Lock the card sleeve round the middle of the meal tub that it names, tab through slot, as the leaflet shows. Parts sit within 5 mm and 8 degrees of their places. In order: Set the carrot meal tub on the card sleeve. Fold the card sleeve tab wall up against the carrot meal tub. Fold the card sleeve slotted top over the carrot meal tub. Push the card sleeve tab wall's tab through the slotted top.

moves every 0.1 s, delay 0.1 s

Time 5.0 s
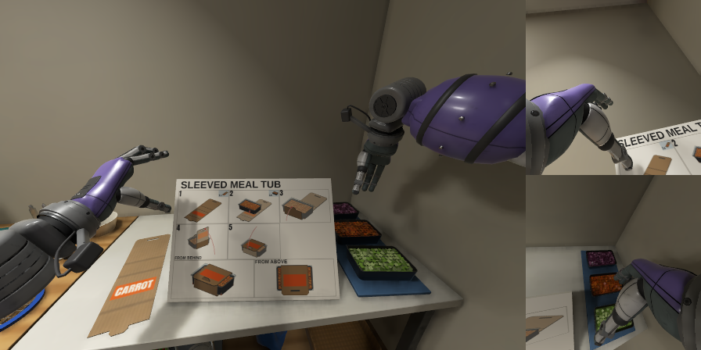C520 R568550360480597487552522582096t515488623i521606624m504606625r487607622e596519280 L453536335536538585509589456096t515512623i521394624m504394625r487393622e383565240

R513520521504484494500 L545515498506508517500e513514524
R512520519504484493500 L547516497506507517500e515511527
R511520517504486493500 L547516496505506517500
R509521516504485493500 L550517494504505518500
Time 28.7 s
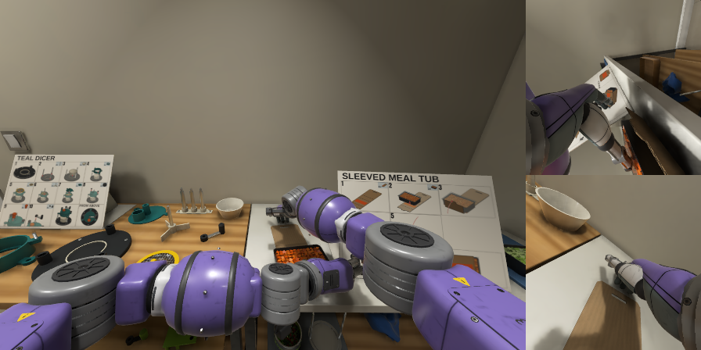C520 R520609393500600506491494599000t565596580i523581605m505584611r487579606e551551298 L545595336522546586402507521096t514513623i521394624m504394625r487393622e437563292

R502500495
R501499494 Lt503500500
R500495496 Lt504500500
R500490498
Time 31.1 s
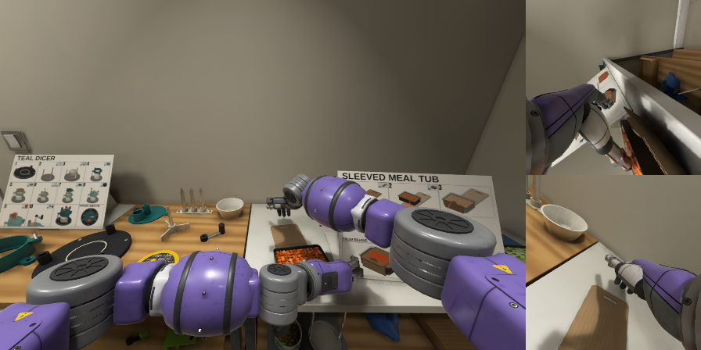C520 R521600390499600506491494599000t565596580i523581605m504584611r487579606e560545298 L544595336522545586403505522096t515512623i521394624m504394625r487393622e437563292

R500504507 L503486478
R499504506 L504495466500500499500t496500500e502506498
R500504506 L506502459t492502500e505512497
R500504506 L505503462501499500500
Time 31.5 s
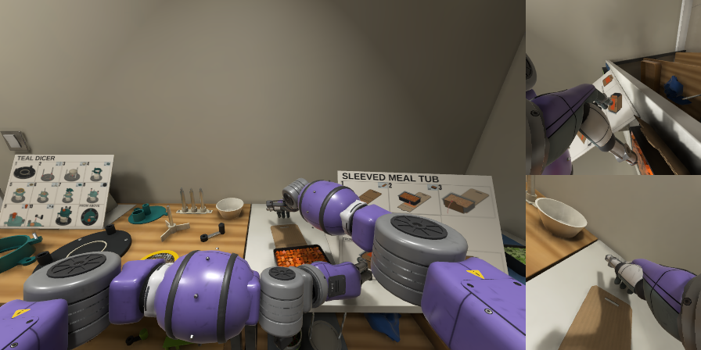C520 R520603393500600506491494599000t565596580i523581605m504584611r487579606e552548298 L546591326523545586403506522096t521510624i521394624m504394625r487393622e438563292

R501506504 L505510476503495499500
R502506502 L504516492506491499500
R503507500 L504520500508488499500t499501500
R503507500 L503519502509488499500
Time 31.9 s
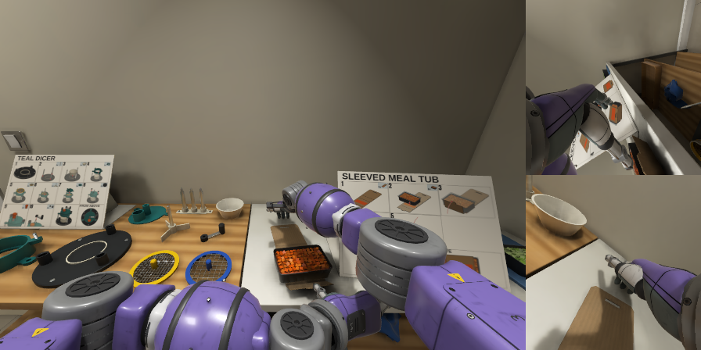C520 R521605395500600506491494599000t565596580i523581605m504584611r487579606e549549298 L547594318518542589402506516096t516512623i521394624m504394625r487393622e441571290

R503507500 L501519507506493499500
R502507500 L499518512
L498512510
hold
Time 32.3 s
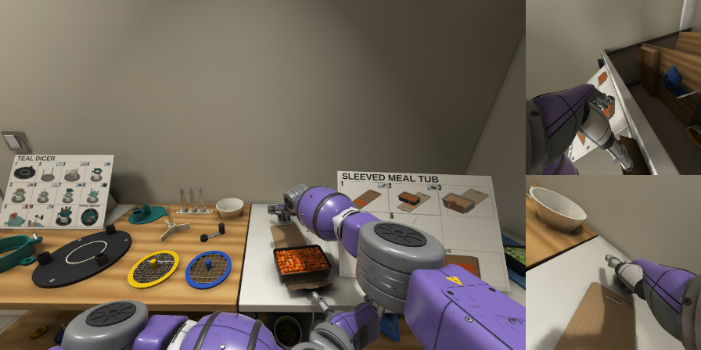C520 R522608395500600506491494599000t565596580i523581605m504584611r487579606e549551298 L547602321508534594400506506096t515513623i521394624m504394625r487393622e445580286

hold
hold
L502492493500499500500e504496503
L503484488499499500500e506493505
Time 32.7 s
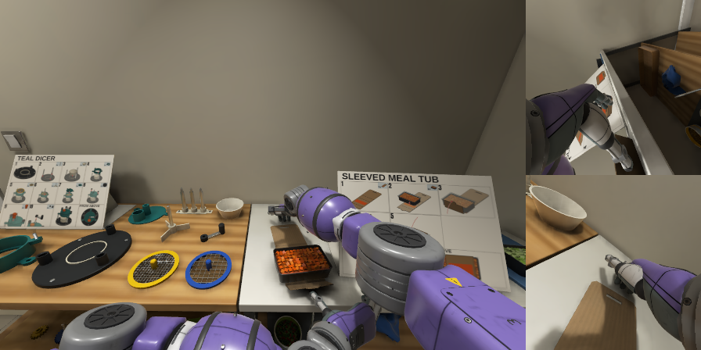C520 R522608395500600506491494599000t565596580i523581605m504584611r487579606e549551298 L547603322508534594400506506096t515513623i521394624m504394625r487393622e445580286

L502479489496504500500e498486508
L499480495493509501500e488477511
R500500501 L496481499492511501500
L496481503492511501500
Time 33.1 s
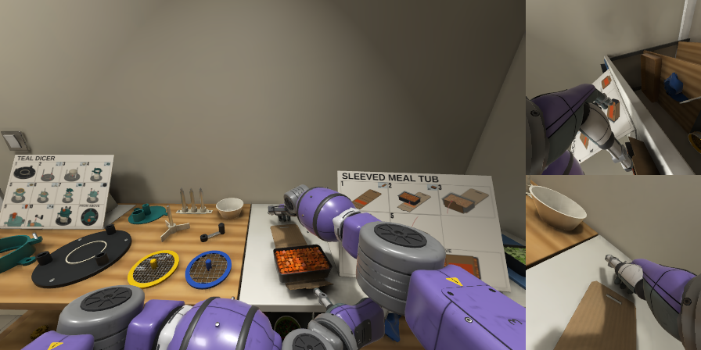C520 R522608395500600506491494599000t565596580i523581605m504584611r487579606e549551298 L548595318514540591401506513096t515513623i521394624m504394625r487393622e444575289

L496487516494507501500
L495493531
L494497540
L495499539
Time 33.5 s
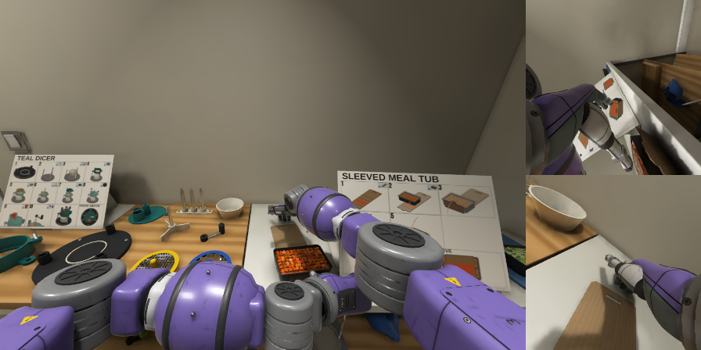C520 R522608395500600506491494599000t565596580i523581605m504584611r487579606e548551298 L546590328521546586402506520096t515513623i521394624m504394625r487393622e438563292

R498502498500499500500 L496504528
R496504497 L498510514
R496505497500499500500 L499513505
R495504496 L500513502
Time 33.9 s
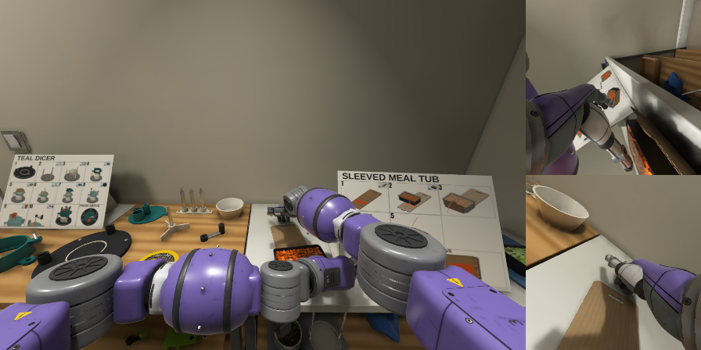C520 R521609394499600506490494599000t565596580i523581605m504584611r487579606e549551297 L545593336521546586402506520096t515513623i521394624m504394625r487393622e437563292

R498503495 Le500503499
R500501494 L500503500500501500500
R501500494
R501500494 Lt503499501
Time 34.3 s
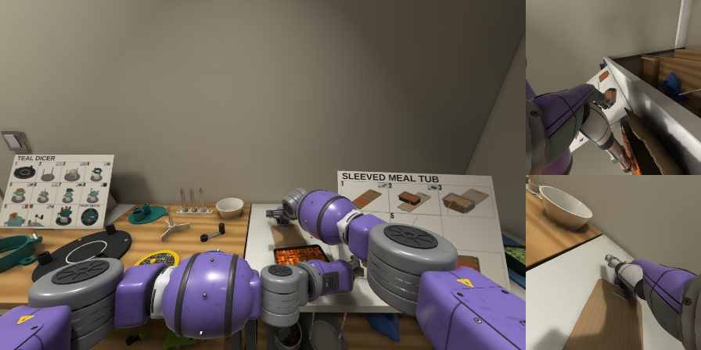C520 R520610392500600506490494599000t565596580i523581605m504584610r487579606e554551298 L545595336522546586402506521096t513513622i521394624m504394625r487393622e437564292

R501500496
Rm500500501 Lt504499501
hold
Rm501498500 Lt505499501
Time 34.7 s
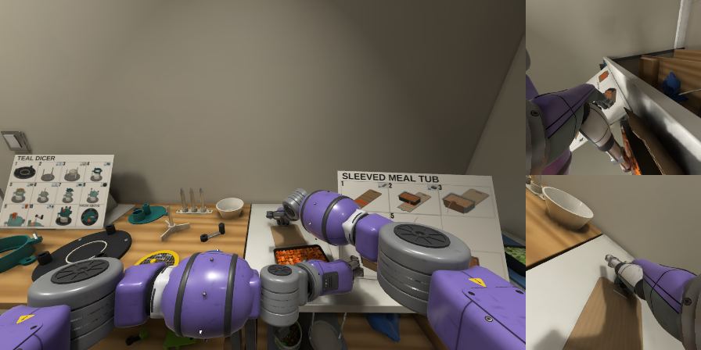C520 R520610391500600506490494599000t565596580i523581605m504586611r487579606e557551297 L545595336522546586402506521096t513513623i521394624m504394625r487393622e437564292

hold
R500498499
R500495498m500497500 L500501500t505499501
R500491499
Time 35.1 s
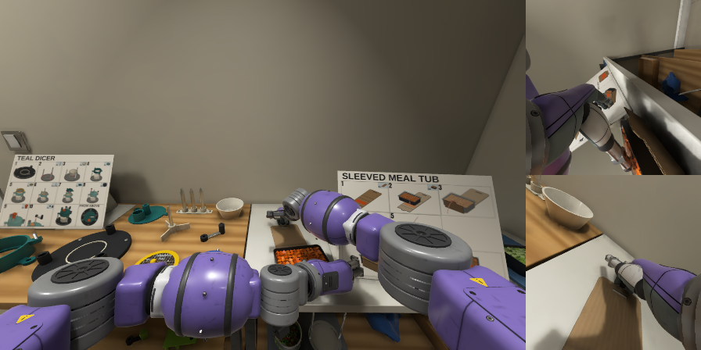C520 R521609390500600506490494599000t565596580i523581605m505586611r487579606e557551297 L545595336521546586402506521096t514513623i521394624m504394625r487393622e437564292

R500489499 Lt505498501
R500485498m500495499
R500482497 Lt506498501
R501479496
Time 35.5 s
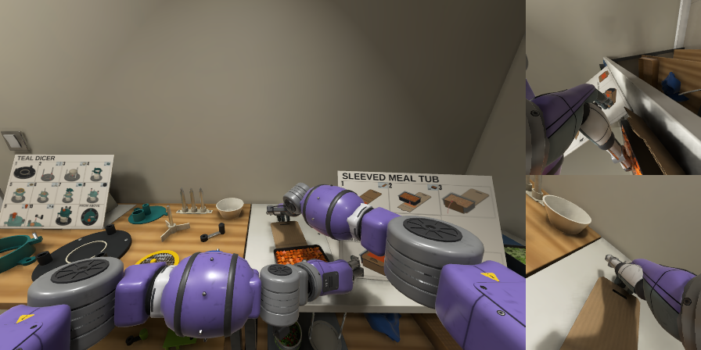C520 R521603390500600506490494599000t565596580i523581605m505586612r487579606e560547297 L545595336521546586402506521096t514512623i521394624m504394625r487393622e437564292

R501478494m499494499
R501478492
R501478490
R502479488m500495498
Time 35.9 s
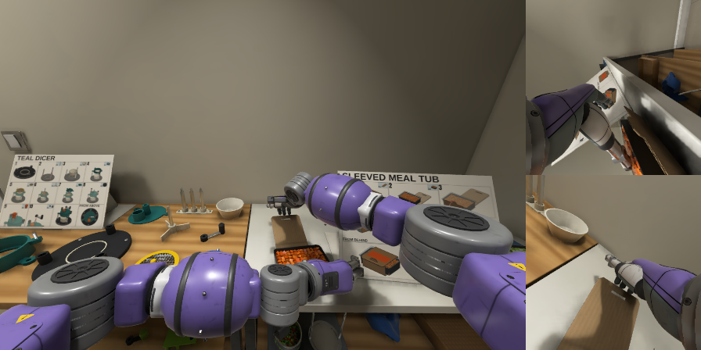C520 R521594387500600506490494599000t565596580i523581605m504583611r487579606e566542297 L545595336521546586402506521096t515512623i521394624m504394625r487393622e437563292

R502480486
R502481485m500502500e518485495 Lt506500500
R502484485m500504501e516486495
R502490490
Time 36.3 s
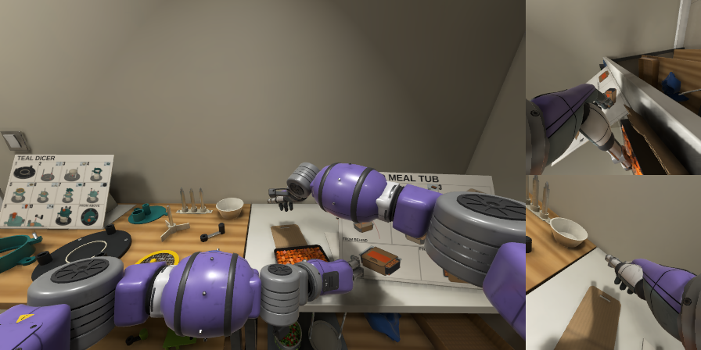C520 R522587381500600506490494599000t565596580i523581605m505582610r487579606e573536295 L545595336521546586402506521096t515512623i521394624m504394625r487393622e437563292

hold
hold
hold
hold
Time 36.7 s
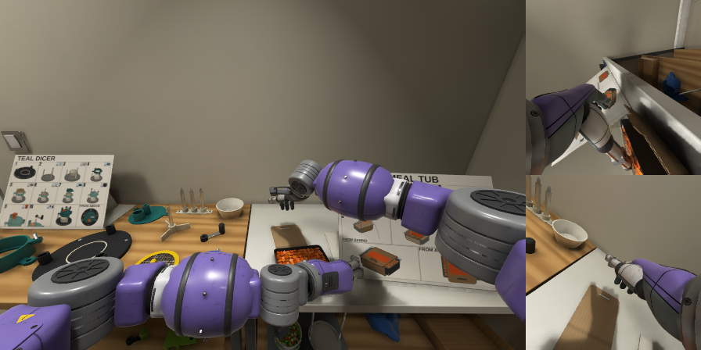C520 R522586380500600506490494599000t565596580i523581605m505584611r487579606e574536295 L545595336521545586402506521096t515512623i521394624m504394625r487393622e437564292

hold
R499511511
R497523520
R496531524 L500503501
R497531522
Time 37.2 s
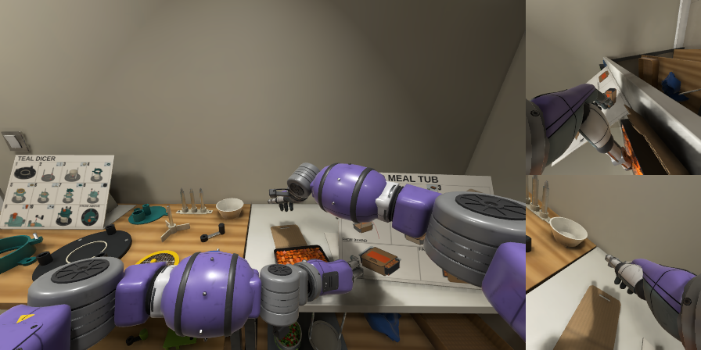C520 R521592385499600506490494599000t565596580i523581605m505584611r487579606e566541297 L545595336521545586402506521096t515512623i521394624m504394625r487393622e438564292

R498531516 L500503500
R499532512
R499527508 Lt507499500
R500520504 L500503500
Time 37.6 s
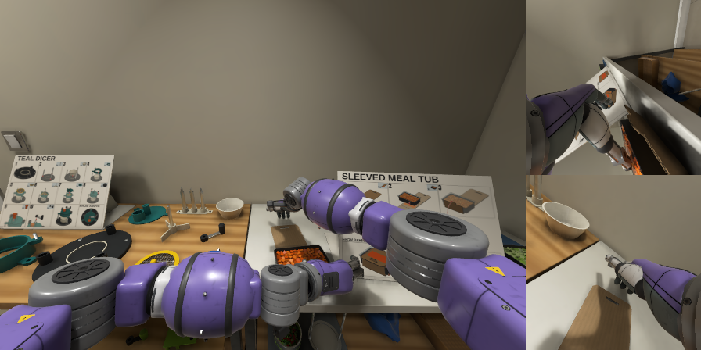C520 R520603391499600505490495599000t565596580i523581605m505584611r487579606e558547298 L545595336521545586402505521096t514512623i521394624m504394625r487393622e438564292

R500515501
R500512500
R500507499 Lt508498501
R500503498 Lt509497501
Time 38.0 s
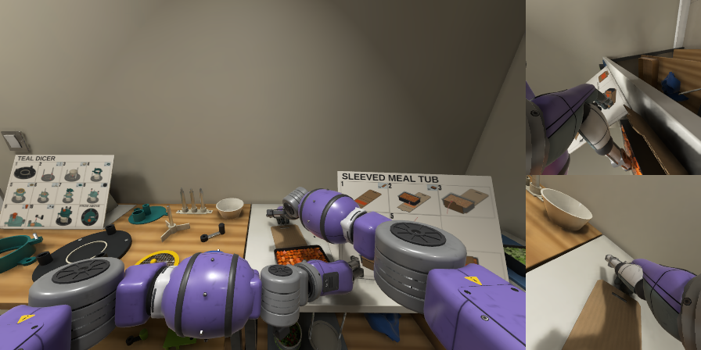C520 R520610391499600506490494599000t565596580i523581605m505584611r487579606e555551298 L545595336521545587402505521096t514512622i521394624m504394625r487393622e438564292

R501501497
Lt509496501
R501501499
Rm500500501
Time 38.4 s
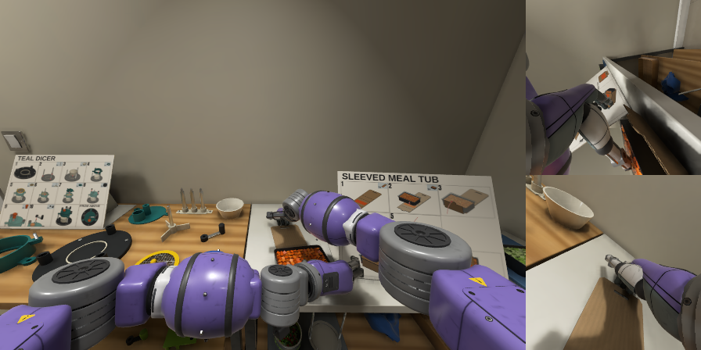C520 R520610390500600506490494599000t565596580i523581605m505584611r487579606e557551298 L545595336521545587402505521096t514512623i521394624m504394625r487393622e438564292

hold
Lt508497500
R500501500 Lt507498500
Lt508498500
Rm501499501 Lt505498501
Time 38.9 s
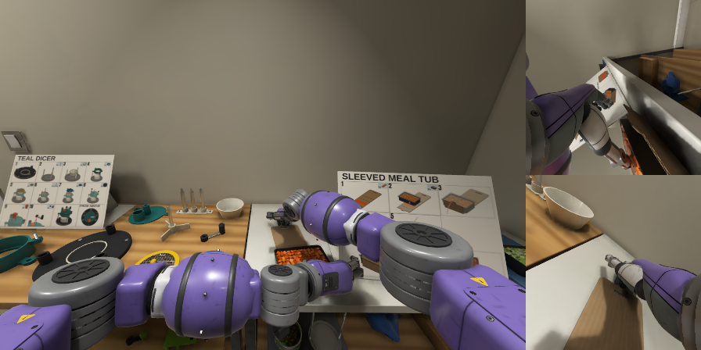C520 R521610390500600506490494599000t565596580i523581605m505585611r487579606e558550297 L545595336521545587402505521096t514511622i521394624m504394625r487393622e438564292

Lt505497501
Lt504497501
Lt507497500
Lt506498500
hold
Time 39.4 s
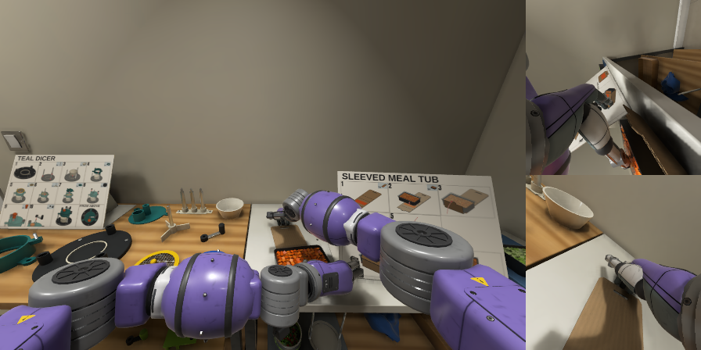C520 R521610390500600506490494599000t565596580i523581605m505584611r487579606e558550297 L545595336521545587402505521096t513510622i521394624m504394625r487393622e438564292

Rm500499500
hold
Rm499499500
hold
hold
hold
hold
hold
hold
Rm500500501
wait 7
Rm501500501
hold
hold
hold
hold
R500500499m500500501
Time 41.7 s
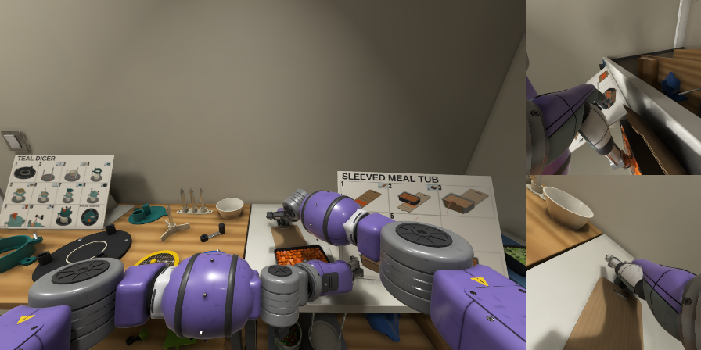C520 R521610390500600506490494599000t565596580i523581605m505584611r487579606e558550298 L545596336521545586402506521096t513510622i521394624m504394625r487393622e438564292

R500499498
R500497498
R501496499m499499500
R501494499
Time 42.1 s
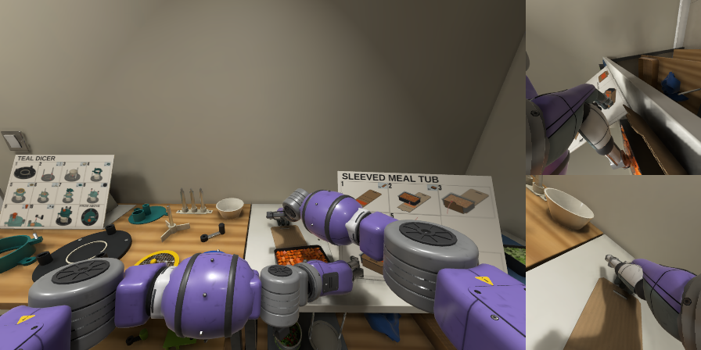C520 R521609390500600506490494599000t565596580i523581605m505585612r487579606e559550297 L545595336521545586402506521096t513510622i521394624m504394625r487393622e438564292

R500492499m499499499
R500489499 Lt507499501
R500486498m500498499
R501484497m500497499
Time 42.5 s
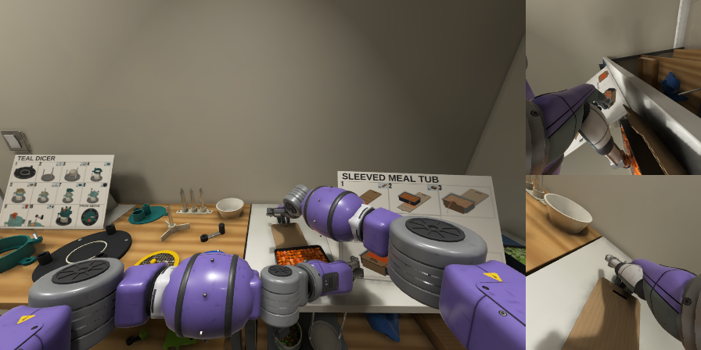C520 R521606389500600506490494599000t565596580i523581605m504586612r487579606e560548297 L545595336521545586402506521096t513510622i521394624m504394625r487393622e438564292

R501484497
R501490498m500496498
R500496499
hold
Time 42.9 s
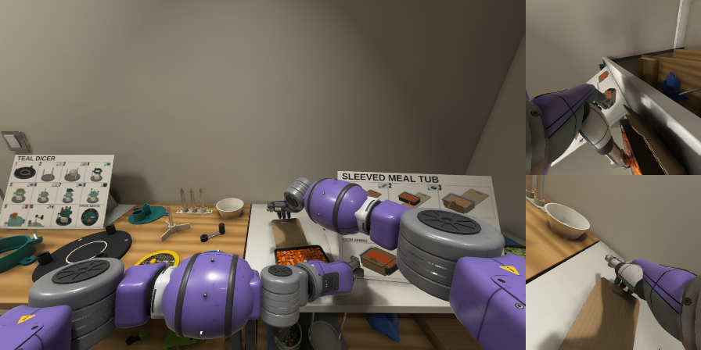C520 R521600388500600506490494599000t565596580i523581605m504585611r487579606e563545297 L545595336521545586402506521096t513510622i521394624m504394625r487393622e438564292

Rm500496499
hold
Rm501496500
hold
Rm500495500
hold
hold
Rm500495499
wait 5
Rm500495498
hold
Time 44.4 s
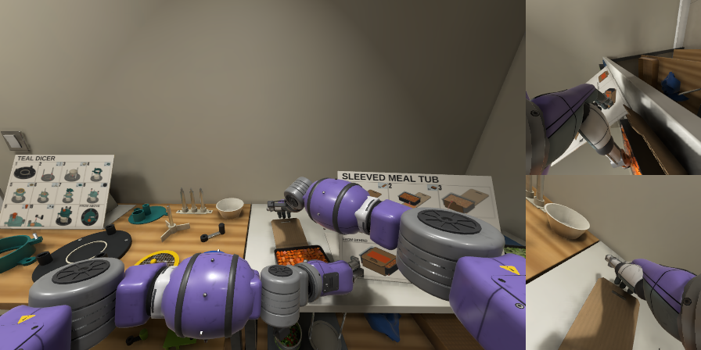C520 R521600388500600506490494599000t565596580i523581605m505585611r487579606e563545297 L545595336521545586402505521096t513510623i521394624m504394625r487393622e438564292

hold
Rm500495499
Lt506499500
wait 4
Rm499495499
hold
hold
hold
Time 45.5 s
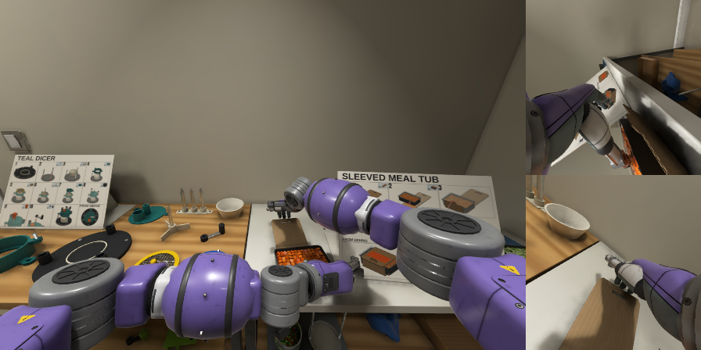C520 R521600388499600506490494599000t565596580i523581605m504584611r487579606e563545297 L545595336521545587402506521096t513509622i521394624m504394625r487393622e438564292

Rm500495500
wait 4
Rm501496499
hold
hold
Rm500496498
hold
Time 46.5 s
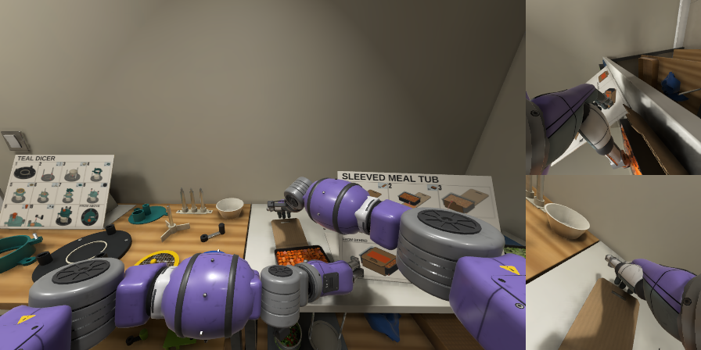C520 R521600388500600506490494599000t565596580i523581605m505584612r487579606e563545297 L545595336521545587402505521096t513509622i521394624m504394625r487393622e438564292

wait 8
Rm499496500
hold
hold
hold
Rm500496499
hold
hold
hold
Rm500497499
hold
hold
hold
hold
hold
hold
Rm501497499
hold
hold
hold
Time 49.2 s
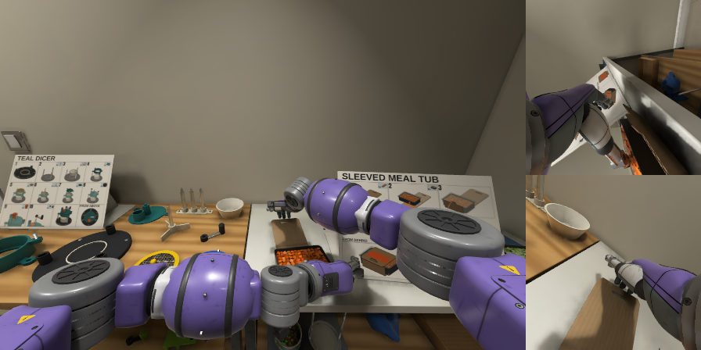C520 R521600388500600506490494599000t565596580i523581605m505584611r487579606e563545297 L545595336521545587402506521096t513509622i521394624m504394625r487393622e438564292

hold
hold
hold
Rm499497499
hold
hold
hold
hold
hold
hold
hold
Rm500496499
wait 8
Rm500497500
hold
hold
hold
hold
hold
Rm501496499
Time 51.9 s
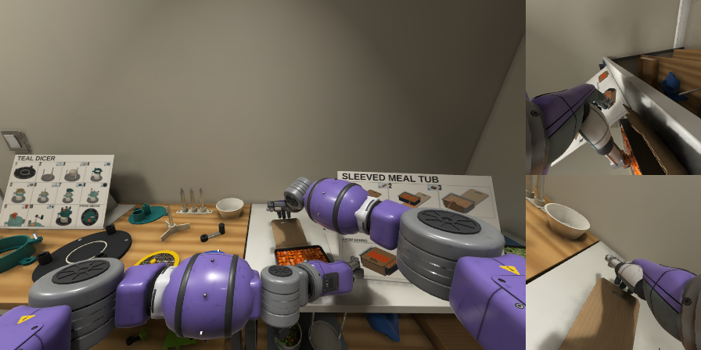C520 R521600388500600506490494599000t565596580i523581605m505584611r487579606e563545297 L545595336521545587402506521096t513509622i521394624m504394625r487393622e438564292

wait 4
Rm499496499
R500500499
R500497497500499500500
R501493494
R502488492m500496499
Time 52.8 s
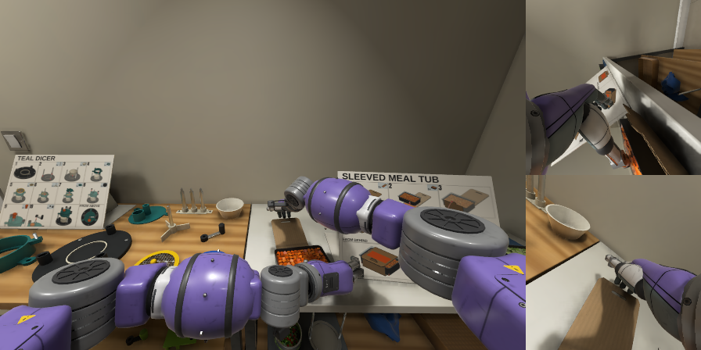C520 R521599387500600506489494599000t565596580i523581605m505584611r487579606e565544297 L545595336521545586402506521096t513509622i521394624m504394625r487393622e438564292

R502484492
R501482490
R501480488
R502480486
